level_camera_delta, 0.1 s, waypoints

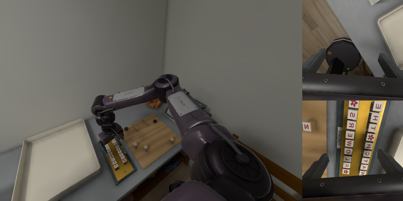R -209 581 389, 0 100 0, -66 0 -76, 102. L -468 376 -32, 0 100 0, -1 0 100, 110. Base. Camera 668, 0 57 82, 100 0 0

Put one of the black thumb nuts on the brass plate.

R503497519500480500460 L499501501500501500500 B500500500
